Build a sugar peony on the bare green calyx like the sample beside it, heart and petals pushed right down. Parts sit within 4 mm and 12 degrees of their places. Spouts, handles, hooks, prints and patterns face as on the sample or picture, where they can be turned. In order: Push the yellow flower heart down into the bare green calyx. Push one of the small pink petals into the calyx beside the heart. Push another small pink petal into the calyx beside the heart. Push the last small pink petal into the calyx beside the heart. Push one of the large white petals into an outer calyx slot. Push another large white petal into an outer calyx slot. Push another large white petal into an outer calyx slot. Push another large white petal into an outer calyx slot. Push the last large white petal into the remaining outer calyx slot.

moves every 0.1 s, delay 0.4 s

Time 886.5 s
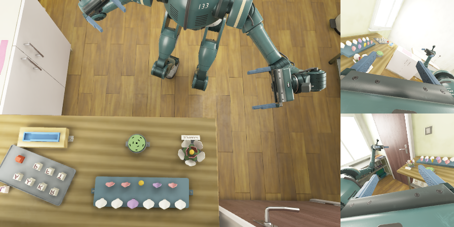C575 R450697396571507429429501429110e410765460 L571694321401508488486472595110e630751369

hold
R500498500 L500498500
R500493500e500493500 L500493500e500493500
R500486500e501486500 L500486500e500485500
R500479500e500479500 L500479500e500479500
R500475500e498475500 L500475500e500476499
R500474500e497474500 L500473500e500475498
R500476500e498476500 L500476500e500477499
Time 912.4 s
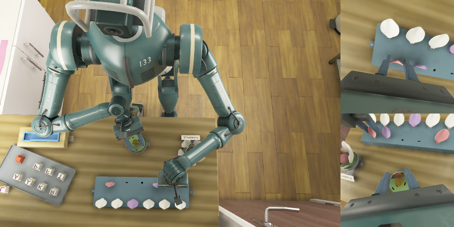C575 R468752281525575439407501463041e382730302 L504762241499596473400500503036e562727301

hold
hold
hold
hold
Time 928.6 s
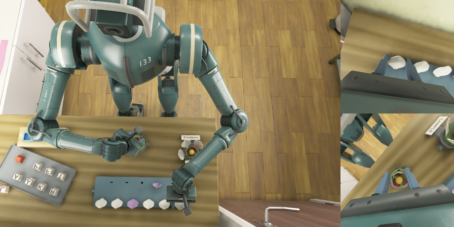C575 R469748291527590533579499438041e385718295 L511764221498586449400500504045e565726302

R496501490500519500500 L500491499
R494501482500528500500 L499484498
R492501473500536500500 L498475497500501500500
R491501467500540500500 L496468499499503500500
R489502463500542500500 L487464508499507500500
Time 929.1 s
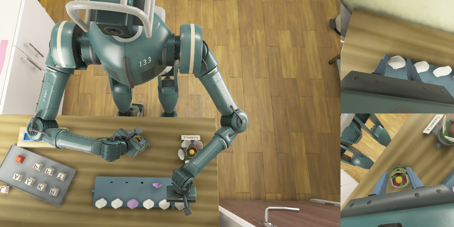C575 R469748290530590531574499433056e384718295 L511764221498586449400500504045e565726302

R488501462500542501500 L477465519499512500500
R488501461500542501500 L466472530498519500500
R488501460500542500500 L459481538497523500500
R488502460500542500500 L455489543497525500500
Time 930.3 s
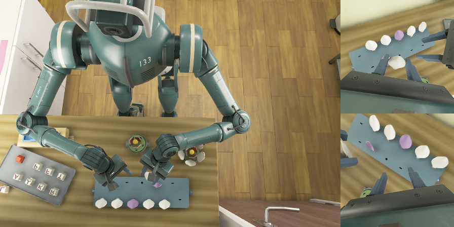C575 R454749246527590466422500438058e375718299 L478739252463581455423501564045e565722300

R494507480500515500500 L471523534499519502500
R496506489500507500500 L483527523500512501500
R499504496 L494526512500507501500
R501502500 L500518504
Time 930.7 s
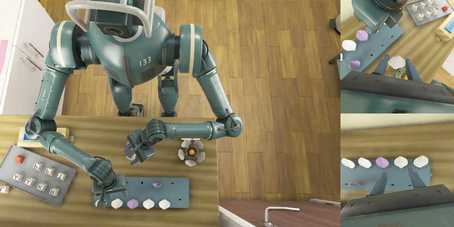C575 R449750230505590457401500489058e385717295 L459740272446578470453502588045e558725298

L502510500
L501504499
L500503500
L500503500
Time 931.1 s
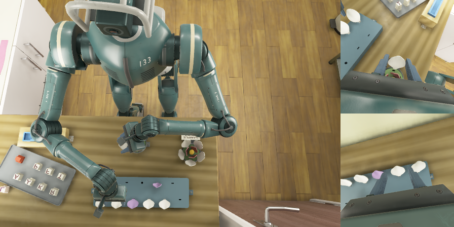C575 R447753225498590457400500503058e389717293 L451750283439577481472502596045e556732300

hold
hold
L500501500
hold
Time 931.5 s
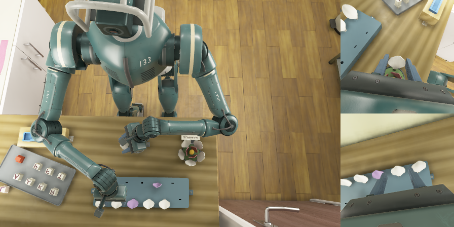C575 R447753225498590457400500503058e389717293 L452753284438576481472501596045e557733302

hold
hold
L501501500
L502503500501500500500
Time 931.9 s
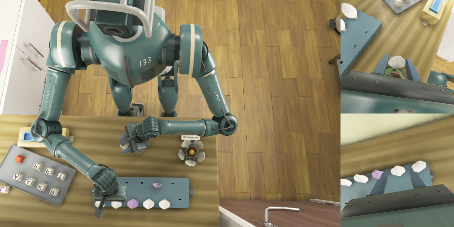C575 R447753225498590457400500503058e389717293 L452754284439577481472501596045e557733302

L503504501
L503504501501500500500
L501503500
L500504500
L500505500
L500505500
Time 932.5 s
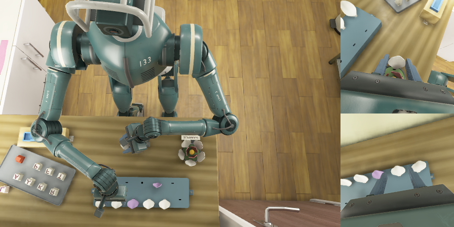C575 R447753225498590457400500503058e389717293 L452755284439577482472500596045e558734303

L500506500
L500507500
L500507500
L501507500
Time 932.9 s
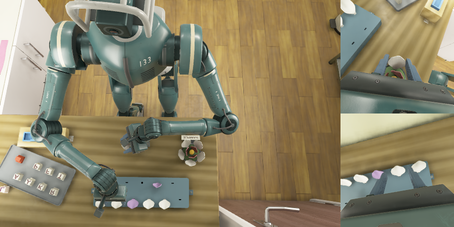C575 R447753225498590457400500503058e389717293 L453757284438577482472500596045e558734303

L502507500
L502508500
L503510500
L504511501
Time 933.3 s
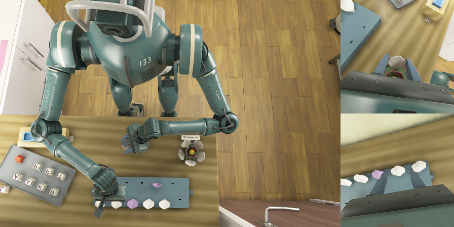C575 R447753225498590457400500503058e389717293 L453759284438577482472500596045e559735304

hold
hold
L504512500
L504513500
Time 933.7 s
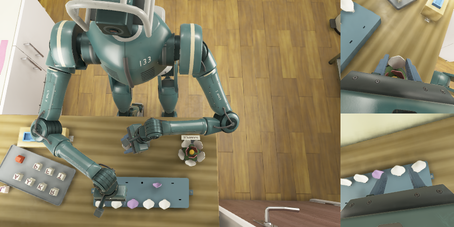C575 R447753225498590456400500503058e389717293 L453759284437576481472500596045e559736305

L505514500502500497500
hold
L505515501
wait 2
R500503498 L502508500501500499500
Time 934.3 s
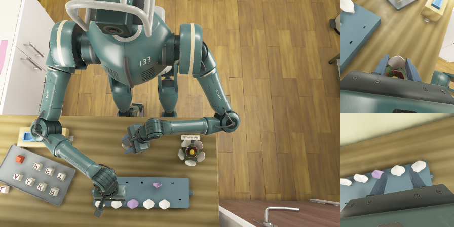C575 R447753225498590456400500503058e389717293 L453759284437575482473500596045e560736305

R500506497 L500503500500500500500
R500513496 L500501499
R500518495499500500500 L500501499500500500510
R499519495 L500501499500500500505
R500516495
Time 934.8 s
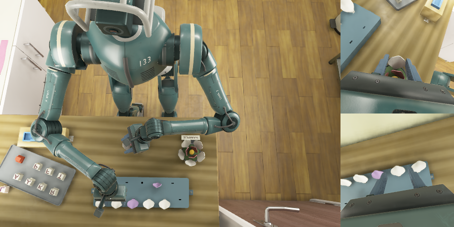C575 R447754225498590457400500503058e389717293 L453759284436575481473500596045e560736305

R500510497
R500505499500500499480
L500499501
R500501500500500500500 L500497500
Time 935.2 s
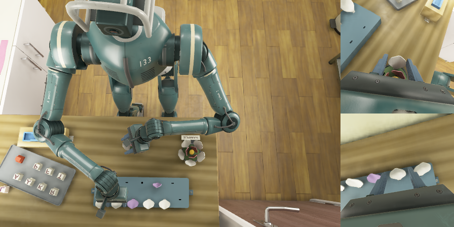C575 R447761223498590456400499503058e390720294 L453759284436575482472500596050e560736305

L500492500
L500486500
L500480500
L500478500
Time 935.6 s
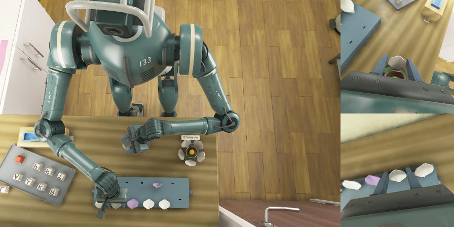C575 R447762222499590456400500503046e390721294 L453759284436575482473500596050e560736305

L500484500
L500491500
L500497500
hold
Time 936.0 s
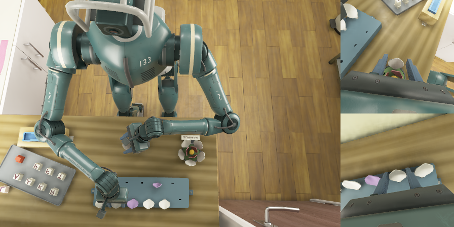C575 R447762222499590456400500503045e390721294 L453752284436575481473501596050e559734303

hold
R500499500 L501500498500497499508
R500497500 L503500496500493499500
R500492499 L508500492501487498500
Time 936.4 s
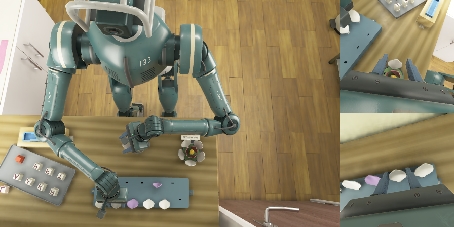C575 R447762222499590456400500503045e390721294 L453749284436575482473500596050e559732302

R500485498 L516501486501481498500
R501477500500499500500 L526501477502476497500
R502471506499496500500 L535502469503473497500
R504475522498489500500e485499504 L541502461503472497500
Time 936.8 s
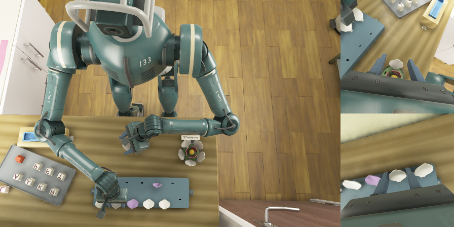C575 R447762222499590456400500503045e390720294 L454749283439576477466501594058e558732301

R508482539498481500500e476504509 L544502457503472497500
R513490552497473499500 L544501453503472497500
R518495559497466499500 L543502450503472498500
R524498560497463498500 L538502447503472498500
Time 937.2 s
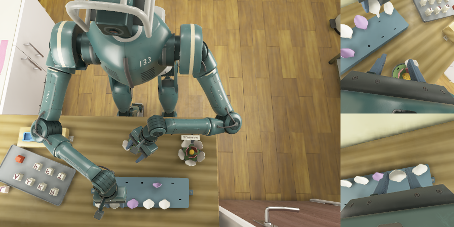C575 R448752224501589455400500499045e389717293 L466749271453579461435500576058e560732303

R530498559497462498500 L533502446503473498500
R536498556497461497500 L526503449503475499500
R540499553497462496500 L520504454503478500500
R540501549498466496500 L514506465502484500500
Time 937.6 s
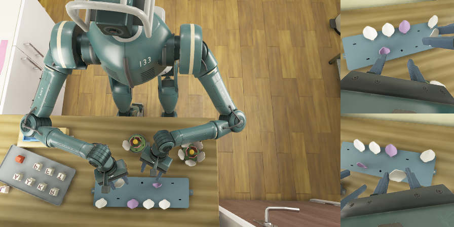C575 R454747246520587455409499458045e378719299 L483751251475583450410500544058e564729303

R536504544499472497500 L508508477501490500500
R526509534499482497500 L503508488500495500500
R515514522500490498500 L500505495
R506512511500495499500
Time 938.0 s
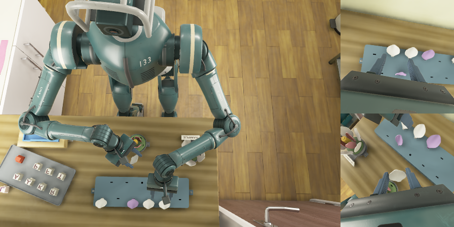C575 R470747269545583468444499417045e374721302 L494752229494586449400500510058e558727298

R501508503
R499505500
R500503499
R500502499
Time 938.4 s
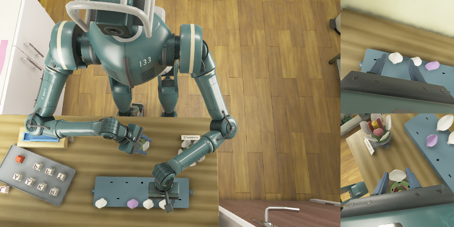C575 R480751281554582479466499406045e378725301 L495755225498586449400500503058e554727296

R500502500
hold
R500501500
hold
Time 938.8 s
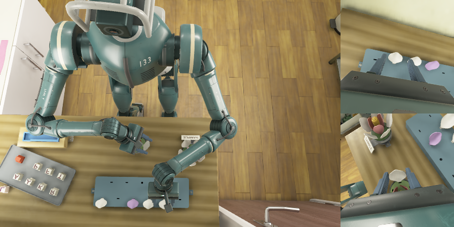C575 R480753281554582480466499406045e378727302 L495755225498586449400500503058e554727296

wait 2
R499501500
R497502501
R496503502501500500500
R497504502
hold
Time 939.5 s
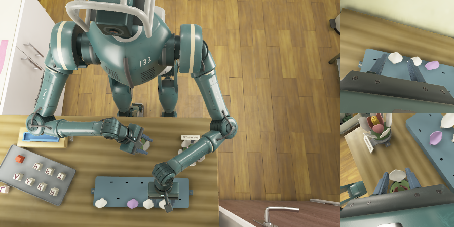C575 R480753281554582479466499406045e378727302 L495755225498586449400500503058e554727296

R500503500
R500505500
R500506500
R500506500
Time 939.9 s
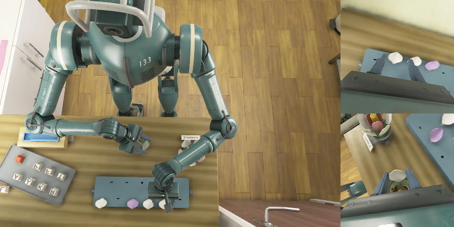C575 R478755282554582480466500406045e377727303 L495755225498586449400500503058e554727296

R500507500
R500507500
R499507500
R499507500
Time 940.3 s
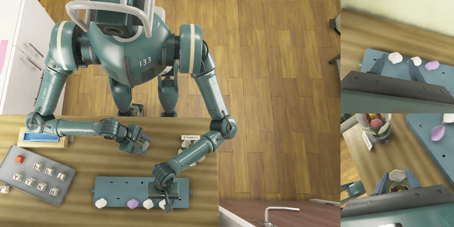C575 R478756282554582480466500406045e377728304 L495755225498586449400500503058e554727296

R498508500
R497510501
R496511501
hold
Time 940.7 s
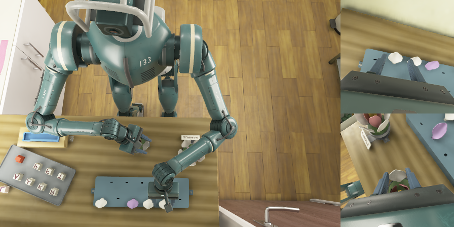C575 R478758282554582480466499406045e376729305 L495755225498586449400500503058e554727296

hold
hold
R499506500501500501500 L500502499
R500502500500500500500 L500505497
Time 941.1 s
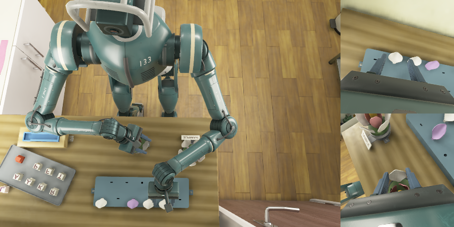C575 R478758282555581479466499406045e375730306 L495755225498586448400500503058e554727296

R500501500 L500513495
R500501500500500500510 L500519493
R500501500500500500505 L501519493
L500515495500500499500
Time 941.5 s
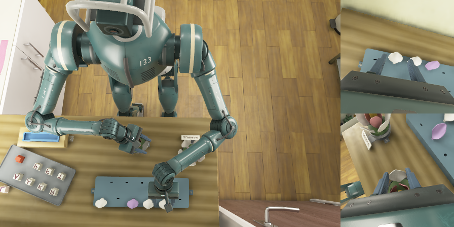C575 R478758282556581479466499406045e375730306 L495756225498586449400500503058e554727296

L500509497
L500505498500500500480
R500499500
R500497500
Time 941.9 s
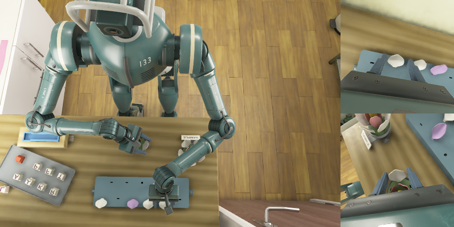C575 R478759282556580479466499406050e375730306 L495763222498586449400500503058e553730297

R500491500
R500486500
R501480500
R500478500
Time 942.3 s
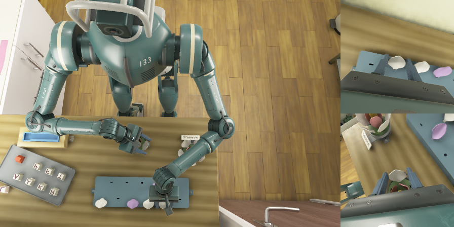C575 R478758282556580479466499406050e375730306 L495764222499586449400500503045e553730297

R500483499
R500492500
R500497500
hold
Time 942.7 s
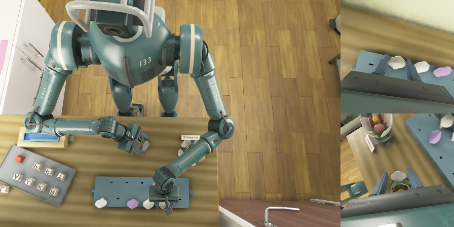C575 R478751282556580479466499406050e376727304 L495764222499586449400500503045e553730297

hold
hold
R499500498500503500508 L499499500
R497500496500507501500 L499497500
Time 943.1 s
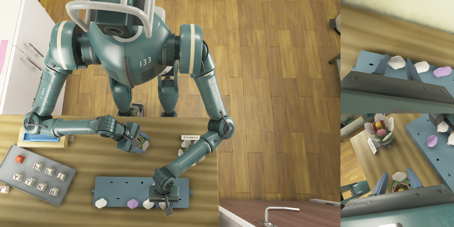C575 R478748282556580479466499406050e376725302 L495764222499586449400501503045e553730297

R492501491501513501500 L499491499
R486501484501519501500e496497501 L499484498
R478501473501524502500 L499474498
R471501464501526502500 L499469501
R464501457501528502500 L497468513499500500500
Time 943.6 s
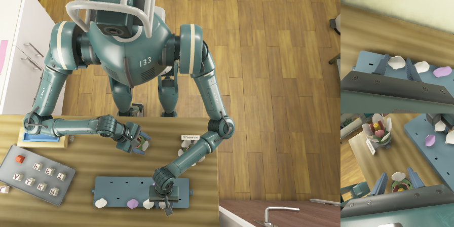C575 R477748281554581476460499408058e376725302 L495764221499586449400501503045e553729297

R459502452501529502500 L493471528498500500500
R459501451502528501500 L488481544497500499500
R458502449502528501500 L483490554496500499500e511497504
R458502449502528501500 L474496557495499499500e506488497
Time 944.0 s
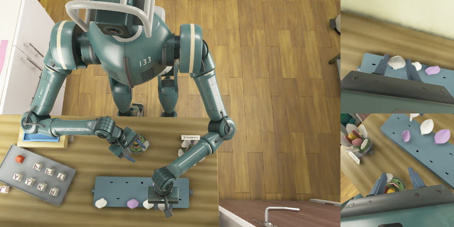C575 R469748271543582462435500424058e374724303 L495754221498586449400500504045e552726295

R460502452501527501500 L467497554496499500500e497479488
R463503456501525501500 L461498551496500500500e482472480
R467505460502522501500 L457500548496500500500e470468476
R477506470501516501500 L460506543497500499500e461471478
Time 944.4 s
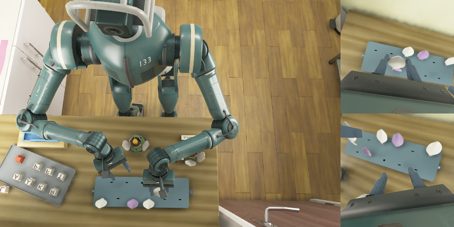C575 R451749250523584451409500458058e371722304 L490745238498583444400501504045e556725296

R485507480500511500500 L465513538497500499500e461476482
R493506490 L477519527498500500500e471484489
R498504495 L488521516e484490494
L496516507e492495498
